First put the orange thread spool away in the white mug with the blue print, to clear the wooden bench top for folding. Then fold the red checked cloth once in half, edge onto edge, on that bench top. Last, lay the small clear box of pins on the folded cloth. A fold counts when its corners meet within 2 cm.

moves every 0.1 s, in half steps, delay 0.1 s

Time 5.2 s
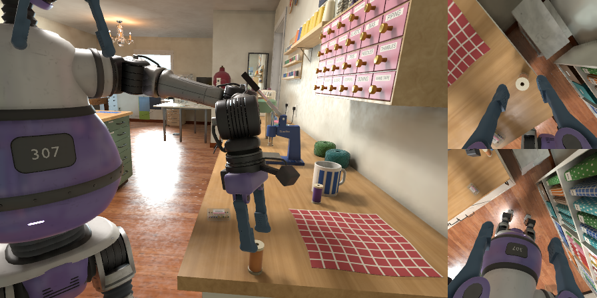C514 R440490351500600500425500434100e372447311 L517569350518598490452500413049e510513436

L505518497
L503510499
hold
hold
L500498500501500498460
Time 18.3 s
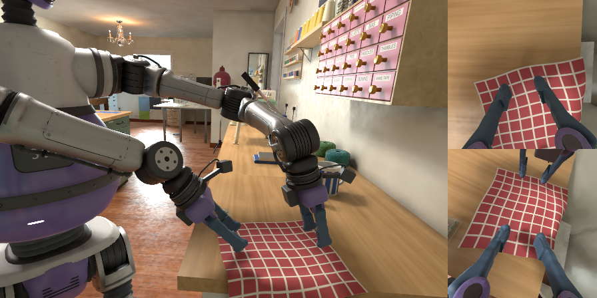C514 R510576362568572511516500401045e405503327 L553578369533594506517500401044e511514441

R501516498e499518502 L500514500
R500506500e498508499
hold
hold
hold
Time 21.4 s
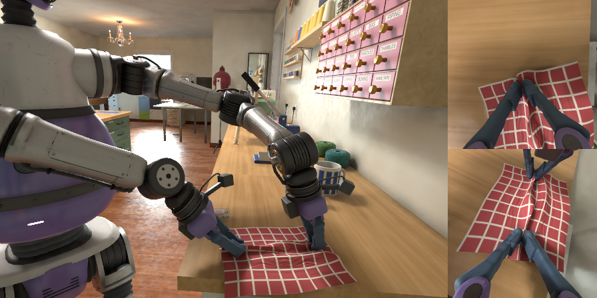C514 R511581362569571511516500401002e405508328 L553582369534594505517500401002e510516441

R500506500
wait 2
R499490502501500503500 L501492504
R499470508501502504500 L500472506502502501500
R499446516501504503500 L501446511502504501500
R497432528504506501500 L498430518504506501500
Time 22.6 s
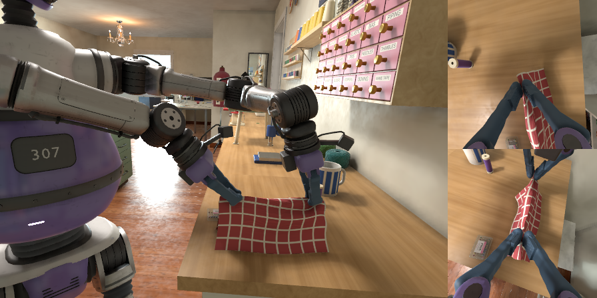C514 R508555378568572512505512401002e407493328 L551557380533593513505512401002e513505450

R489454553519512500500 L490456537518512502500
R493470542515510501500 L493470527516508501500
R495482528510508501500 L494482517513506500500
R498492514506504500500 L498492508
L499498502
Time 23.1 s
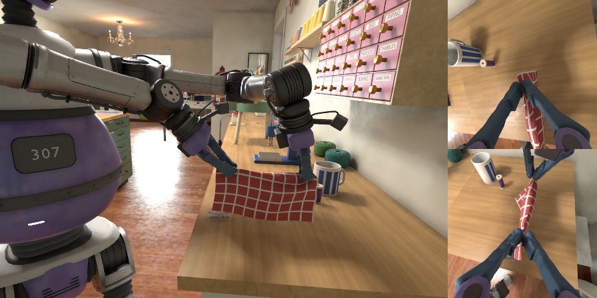C514 R506548388569571515496524403002e407490330 L549549386534591522497525403002e513502452

R500500500
hold
hold
hold
hold
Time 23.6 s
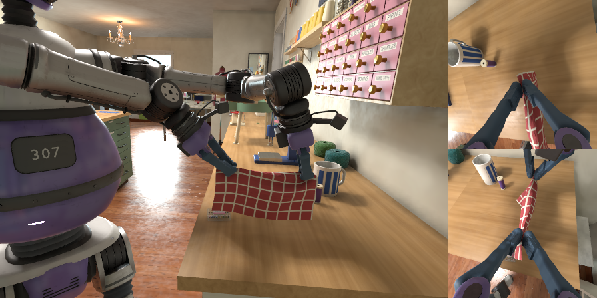C514 R506547388569570515497524403002e407490330 L549549386534591522497525403002e513502452

hold
hold
hold
hold
hold
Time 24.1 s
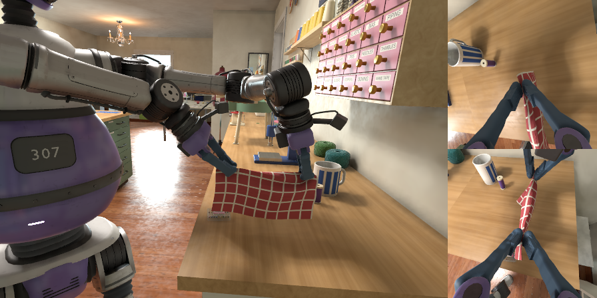C514 R506547388569570515497524403002e407490330 L549549386534591522497525403002e513502452

hold
hold
hold
hold
hold
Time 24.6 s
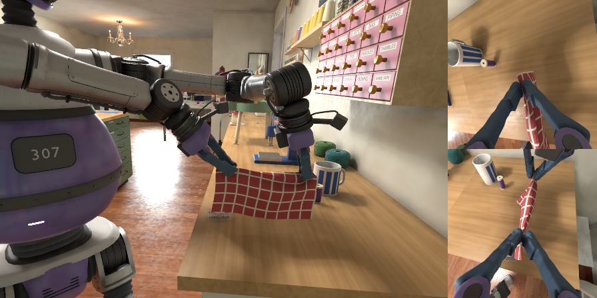C514 R506548388569570515497524403002e407490330 L549549386534591522497525403002e513502452

hold
hold
hold
hold
hold
R499516485506500500500 L500512487506500500500
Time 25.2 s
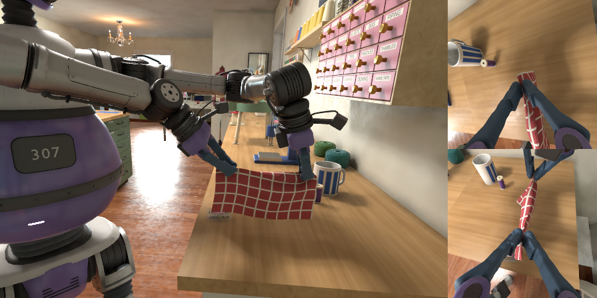C514 R506548388569570515497524403002e407490330 L549549386534591522497525403002e513502452

R497532470511500499500 L499528472511500499500
R497542453517500499500 L498540455517500499500
R497548446519500500500 L498548447520502498500
R497552444519500500500 L498552442520502498500
R498554442517500499500 L498552442515500499500
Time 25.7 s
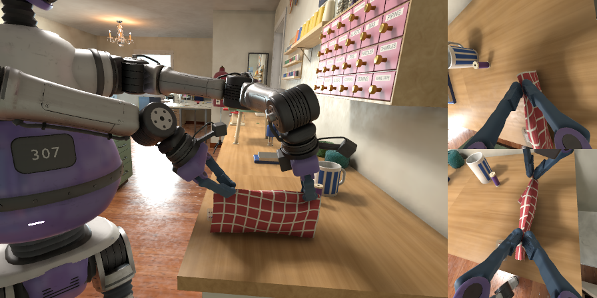C514 R506559376570567525497538408002e402500320 L548560375535587536497540408002e511506432

R497554440513500500500 L496552442511500497500
R496554442511500499500 L498554442509502499500
R497552444508500501500 L497552444506502500500
R498550449504500499500 L498550449504500499500
R498538461 L500538460
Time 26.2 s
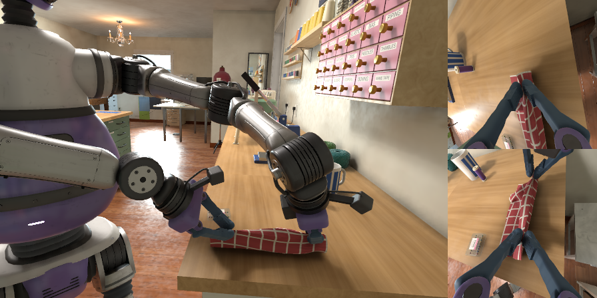C514 R505574360570564532497547412002e396512315 L547575359534583544497548412002e499513408

R499526472500500500524 L500526473499500497524
R500512487 L500512487
hold
R500500500
R501500498 L501500498
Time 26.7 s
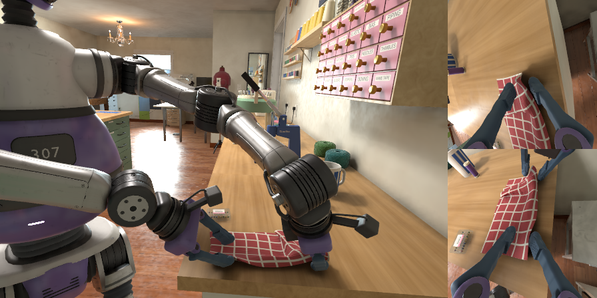C514 R505577356570564532497547412026e394515314 L547578355535583543497547412026e495514402

R501500490494500500500 L499500489494500500500
R501498479487500500500 L499500477487500502500
R500494468481500500500 L500494468480500502500
R498488461477500501500 L500486460477500501500
R499472464474500502500 L500472462475500500500
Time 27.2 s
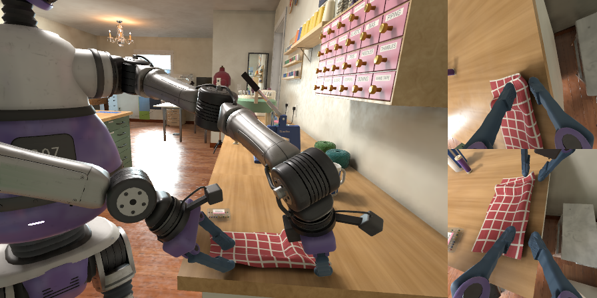C514 R504576350570568523497534406026e395510313 L547577349534588532497535406026e496513403

R499458470477500501500 L499462470475500500500
R500462481481500500500 L500464481481500500500
R501474485487500502500 L500472487487500500500
R500488494 L501486492
R501496498498500499500
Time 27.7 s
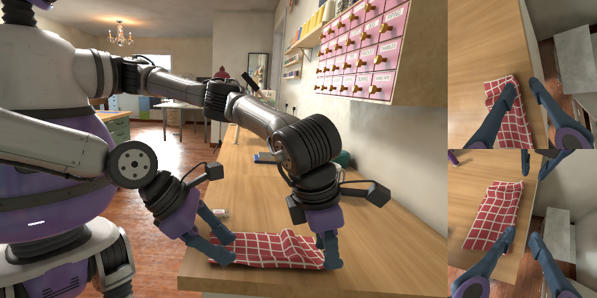C514 R504568344569571512497520402026e396501312 L547569343535592518497520402026e500509408

hold
hold
L487502515496502501500
L472504529491502501500
L459506548489500501500
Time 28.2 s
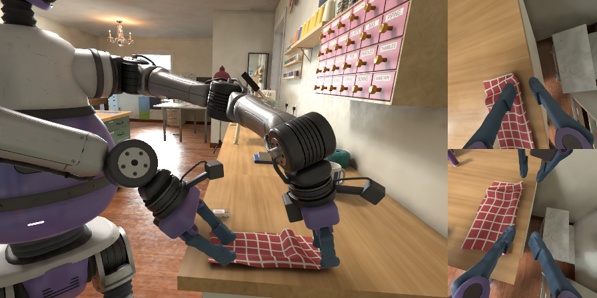C514 R504568344569571512497519402026e396500312 L544569346534593515496517402026e504510415

L445506558487498500500
L438508566485498501500
L437508570484500503500
L449518567487500502500
L464528558489500501500
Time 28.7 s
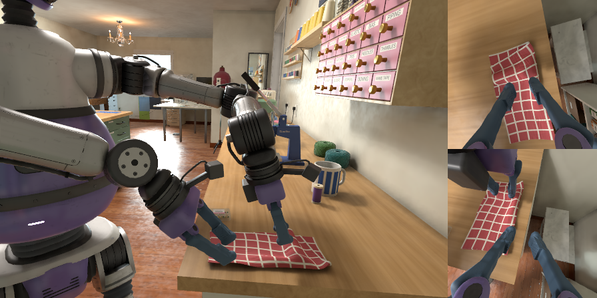C514 R504568344569571512497519402026e396500312 L529572364535594501496503400026e511513442

L485540546
L506546533
L524534518
L537514508
L544504502
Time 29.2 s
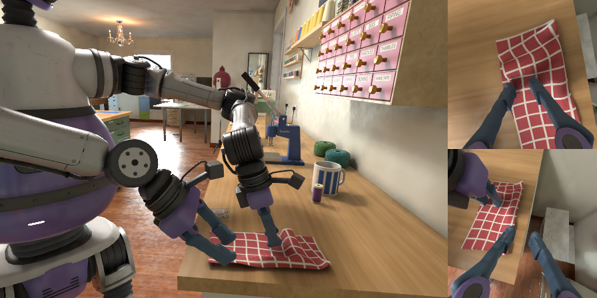C514 R504568344569571512497519402026e396500312 L532581372534594500497501400026e511515451

L544500500
L543500497
L545500498
L545498498
L544498500
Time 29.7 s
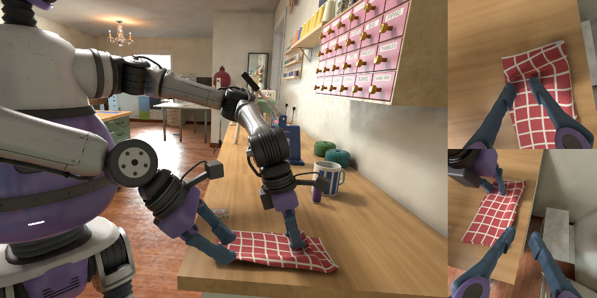C514 R504568344569571512497519402026e396500312 L544581371534594500497501400026e511515449

L542498499
L540492499
L535470501
L527452502
L518454504
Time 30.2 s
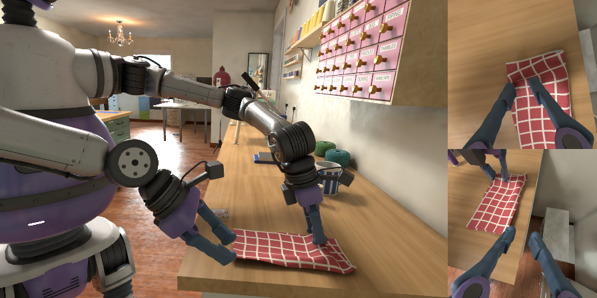C514 R504568344569571512497519402026e396500312 L554575371534594500497501400026e512512447

L512466502
L506482500
hold
hold
R504502514498500499500 L504506499
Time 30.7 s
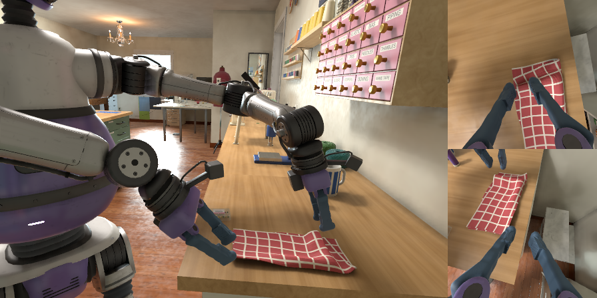C514 R504568344569571512497519402026e396500312 L556570371534594500497501400026e512510447

R509504530494498500500 L509512499
R514506549490496499500 L511514499
R518504561489496496500 L511514499
R519506571486494498500 L507514498
R521508578486494498500 L504516499
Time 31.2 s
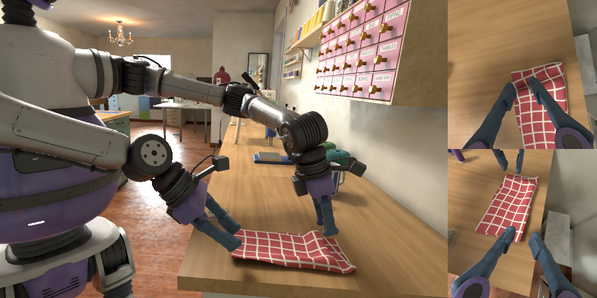C514 R508569359570571508501510401026e402501322 L558574371534594500497501400026e512512446

R521508576486494498500e528518556 L504516499
R518512567486494498500e523528552 L504516499
R512524546e511540537 L503516499
R506534525496498499500e505546525 L500514500
R503534509e499536515 L500512500
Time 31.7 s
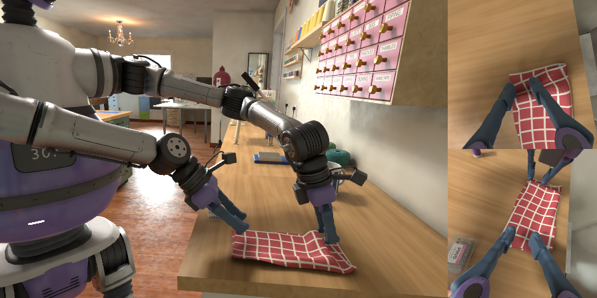C514 R513575374571570504505501400026e408510334 L559578371534594500496501400026e511513445

R499526502 L500510500
R498514499 L500506500
hold
hold
R500502500 L500500500
R500508500 L500508500
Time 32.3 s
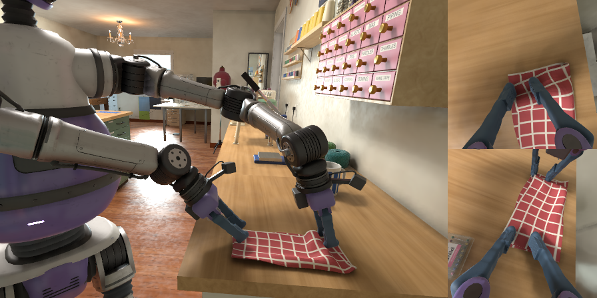C514 R513579374571570504506500400026e407513335 L559580371534594500496501400026e511514444

R500512500 L500514500
hold
R498500499
L500502500
R502502501 L500504500
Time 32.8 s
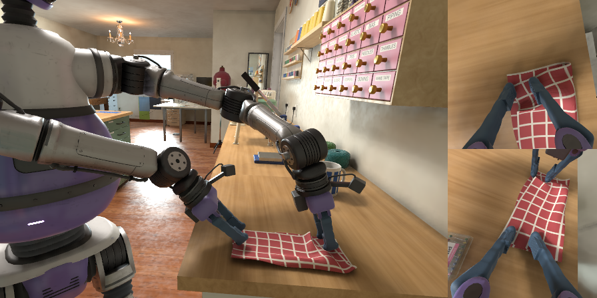C514 R512580374571570504506500400026e407513335 L559581371534594500497501400026e511514444

R502504501 L502506501
L506508500
L513508500
L516508501
R502506501 L518510502
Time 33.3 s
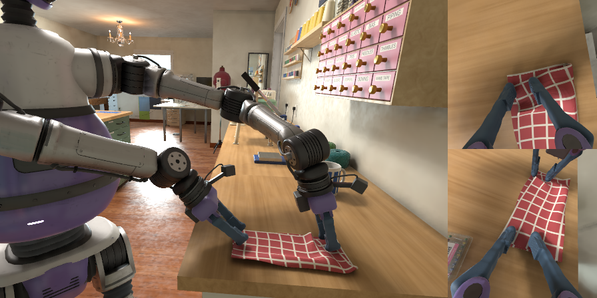C514 R512580374571570504506500400026e407514335 L561581371534594499496500400025e511515443

L521510501
L521512501
L521512501
L518512502
L516512503500498500500
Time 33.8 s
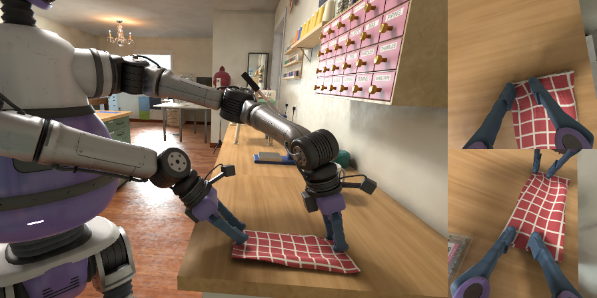C514 R513580374572570504506500400026e408514336 L565581370534594499496500400025e511515441

hold
hold
hold
R498488499 L505496504
R494470500 L503476503
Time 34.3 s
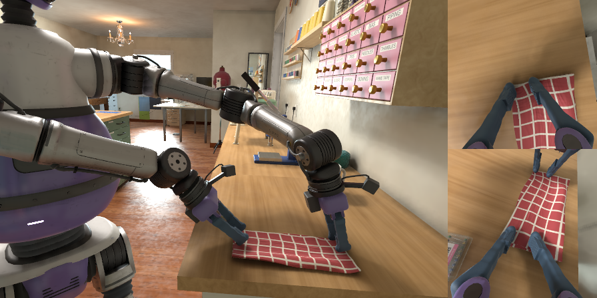C514 R512579374571570504506500400026e407513335 L566581371534594499497500400026e511514441

R490448499 L496448501
R482432498499502502500 L484428503499500502506
R462428494499504508500 L457438515500498506500
R445430488501508515500 L432458528501496511513
R432436484502512520500 L415478535500496513500
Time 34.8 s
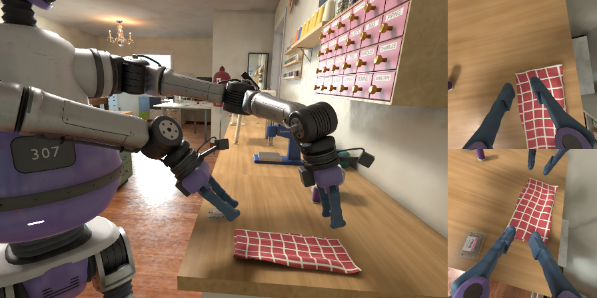C514 R504562373567574502502501400026e405499325 L557566374530595499498500400038e512508449

R423442483503512522500 L407494539499496515507
R419444484503512524500 L402504542501496515500
R420446482502514526500 L402504542501496517507
R420446482502514526500 L403502540501496517500
R420446482503514524500 L402502542501496517507
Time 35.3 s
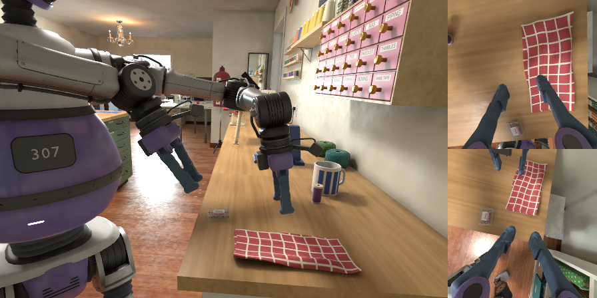C514 R482546368550587496489502401026e397484315 L531565385517598500502500400052e511508464

R420446482503514524500 L402504542501496517500
R423448483501512523500 L405504540501496515507
R433454486501512521500 L405504540501496515500
R445462488503510518500 L410506538501496517500
R459472491502506513500 L430522528500496513500
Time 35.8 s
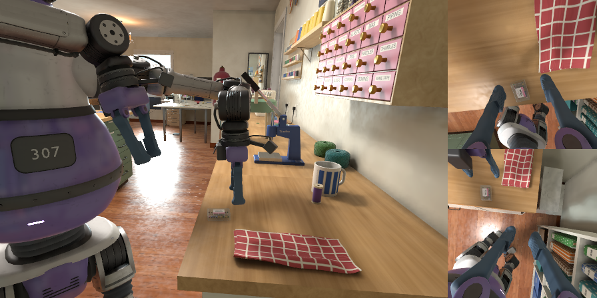C514 R462532364532594493478501402026e390474310 L505566396504600501505500400066e509507476

R473482493501504509500 L456540517499498508500
R488492498 L480542508
R498498499499502502500 L495532503501500503503
L499518502
R500502500 L500506500
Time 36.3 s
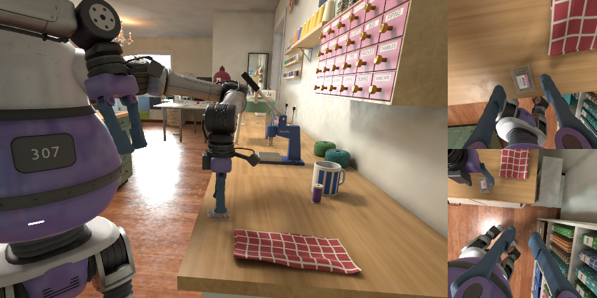C514 R459530363528596493476500403026e388472309 L499575399500600501506501400069e508509477

hold
L500500500
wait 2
L498516499
L497530497500498500500
L497532497
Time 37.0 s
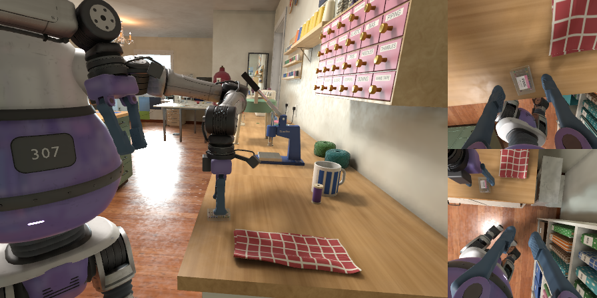C514 R459530363528596493476500403026e388472309 L499577399500600501506501400069e508511476

L498526499
hold
L500504500
hold
L500500500500500500464
hold
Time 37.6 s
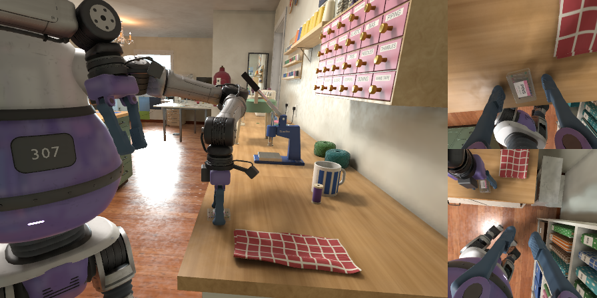C514 R459530363528596493476500403026e388472309 L499582398500600501507501400069e508512476

hold
hold
hold
hold
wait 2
L500482500
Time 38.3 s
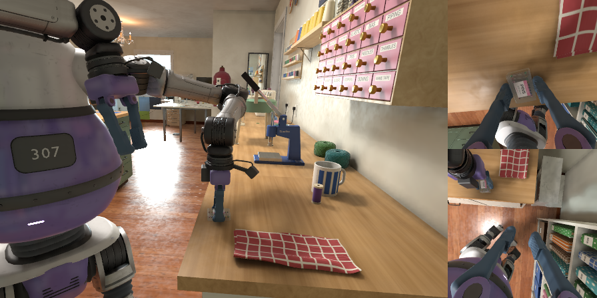C514 R459530363528596493476500403026e388472309 L498582398500600501507501400039e508512476

L501462498
L504442495e504478499
L511432491e506476496
L539446471e509486478
L565468450
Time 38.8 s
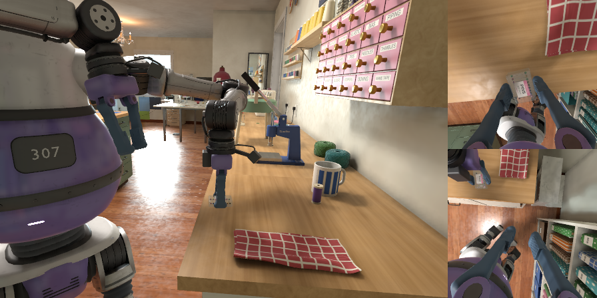C514 R459530363528596493476500403026e388472309 L501568396500600501507501400039e509507474

L579486439
L583496439
L583500439
L581502438
L581508438
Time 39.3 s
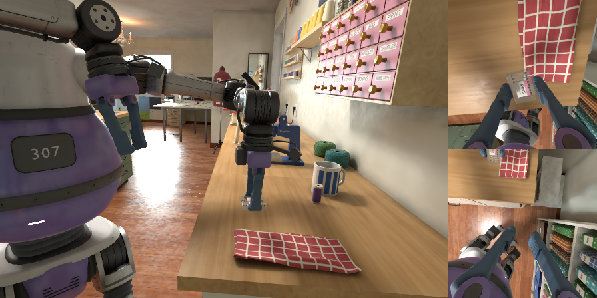C514 R459530363528596493476500403026e388472309 L523565380499600501507501400039e512509456

L576518443
L550540462
L525558483
L509554497
L502540501
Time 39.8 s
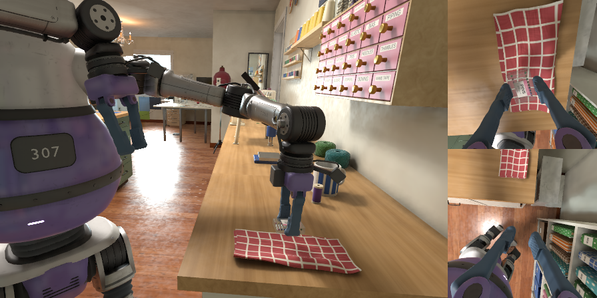C514 R459530363528596493476500403026e388472309 L536575370499600501507501400039e511514444

L500528500
L500522500
hold
L499502502
hold
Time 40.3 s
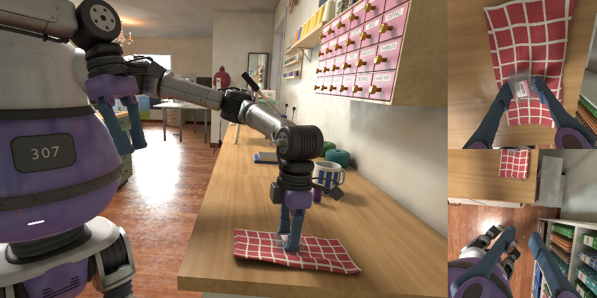C514 R459530363528596493476500403026e388472309 L537581369500600501507501400039e511515444

L500500500
L500500500500500500515
hold
L500500500
hold
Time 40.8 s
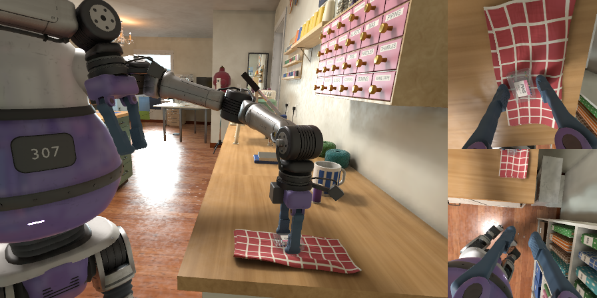C514 R459530363528596493476500403026e388472309 L537581370500600501507501400054e511515444

L500498500500500500503
L500484500
L500466500500500500504
L498446506
L496434513500500500505
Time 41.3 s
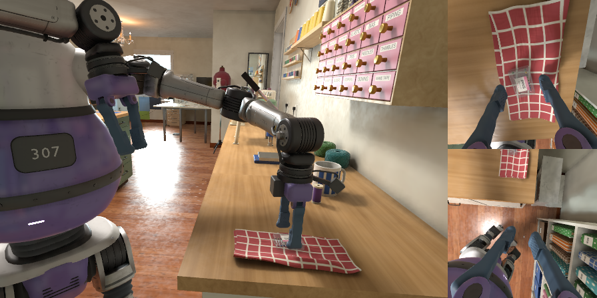C514 R459530363528596493476500403026e388472309 L537574370500600501507501400061e511513446

L493424527
L493424540500500500503
L493430542
L493444535
L494460525
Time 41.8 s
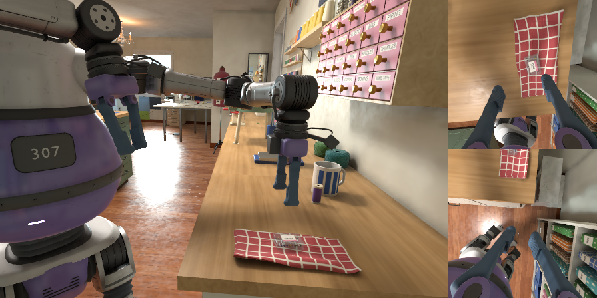C514 R459530363528596493476500403026e388472309 L535554379501600500507500400068e513505456

L497474516
L500486506
hold
L500500500
hold
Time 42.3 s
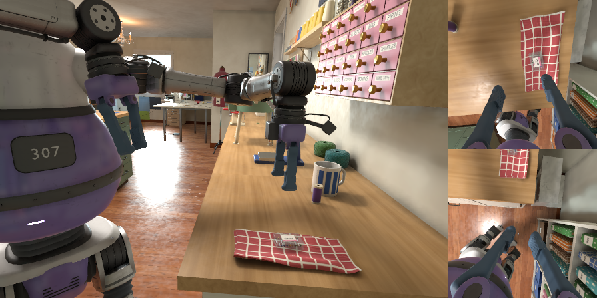C514 R459530363528596493476500403026e388472309 L534551382500600500507500400068e513504458

hold
hold
hold
hold
hold
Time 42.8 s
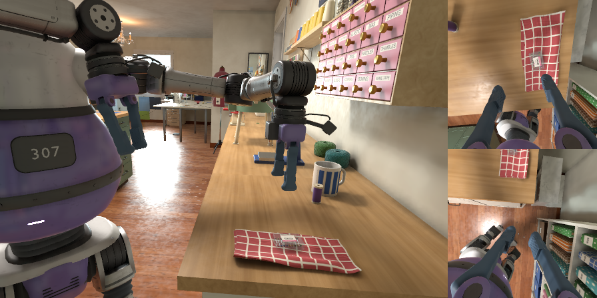C514 R459530363528596493476500403026e388472309 L534551382500600501507501400068e513504458

hold
hold
hold
hold
hold
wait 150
done
